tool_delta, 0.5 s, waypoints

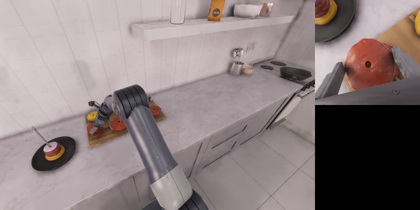R -390 610 539, -64 77 -8, -12 1 99, 82. Base. Camera 701, 0 63 77, 100 0 0

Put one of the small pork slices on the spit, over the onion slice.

R618474440500500500499 B500500500
